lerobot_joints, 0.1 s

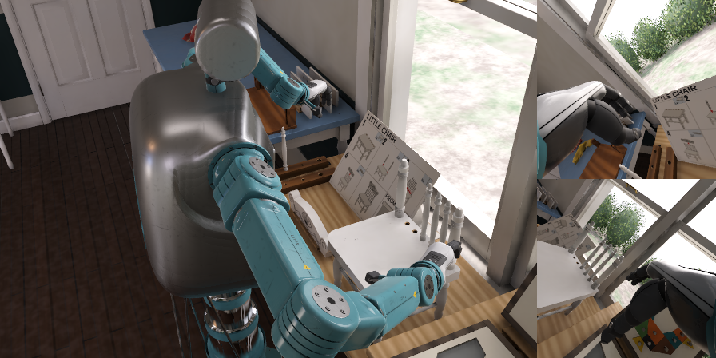R joints 57 91 -84 123 45 -2 27, 416 -300 363, 34 25 -91, 73 54 42, 96, tips 15 -12 123, 21 106 124, 4 106 125. L joints 96 74 -121 141 11 -101 118, 404 396 399, 31 29 -91, -66 -62 -42, 34, tips 15 -22 125, 24 -71 126, 6 -71 125. Torso joints 381. Base. Camera -70 -994 1216, 16 79 -59, 97 -25 -7
{"right_j1.pos": 56.8, "right_j2.pos": 90.5, "right_j3.pos": -84.4, "right_j4.pos": 123.2, "right_j5.pos": 44.7, "right_j6.pos": -1.7, "right_j7.pos": 27.1, "right_grip.pos": 100, "right_thumb_x.pos": 15.0, "right_thumb_y.pos": -12.0, "right_thumb_z.pos": 123.1, "right_index_x.pos": 21.2, "right_index_y.pos": 105.6, "right_index_z.pos": 124.2, "right_middle_x.pos": 4.1, "right_middle_y.pos": 106.3, "right_middle_z.pos": 125.3, "left_j1.pos": 96.0, "left_j2.pos": 74.2, "left_j3.pos": -120.9, "left_j4.pos": 141.4, "left_j5.pos": 11.1, "left_j6.pos": -101.2, "left_j7.pos": 118.0, "left_grip.pos": 35, "left_thumb_x.pos": 15.4, "left_thumb_y.pos": -22.4, "left_thumb_z.pos": 124.5, "left_index_x.pos": 23.7, "left_index_y.pos": -71.1, "left_index_z.pos": 125.5, "left_middle_x.pos": 6.3, "left_middle_y.pos": -70.9, "left_middle_z.pos": 124.9, "t1.pos": 381.0, "forward.pos": 0.0, "left.pos": 0.0, "turn_left.pos": 0.0}

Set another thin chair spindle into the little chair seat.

{"right_j1.pos": 56.6, "right_j2.pos": 90.6, "right_j3.pos": -83.9, "right_j4.pos": 123.3, "right_j5.pos": 46.3, "right_j6.pos": -1.9, "right_j7.pos": 25.6, "right_grip.pos": 100, "right_thumb_x.pos": 15.0, "right_thumb_y.pos": -12.0, "right_thumb_z.pos": 123.1, "right_index_x.pos": 21.2, "right_index_y.pos": 105.6, "right_index_z.pos": 124.3, "right_middle_x.pos": 4.0, "right_middle_y.pos": 106.3, "right_middle_z.pos": 125.3, "left_j1.pos": 96.7, "left_j2.pos": 82.5, "left_j3.pos": -121.3, "left_j4.pos": 138.0, "left_j5.pos": 13.0, "left_j6.pos": -95.9, "left_j7.pos": 116.6, "left_grip.pos": 35, "left_thumb_x.pos": 15.6, "left_thumb_y.pos": -22.5, "left_thumb_z.pos": 124.5, "left_index_x.pos": 24.2, "left_index_y.pos": -71.5, "left_index_z.pos": 125.5, "left_middle_x.pos": 6.3, "left_middle_y.pos": -71.4, "left_middle_z.pos": 124.8, "t1.pos": 379.7, "forward.pos": -0.1, "left.pos": 0.1, "turn_left.pos": 0.0}
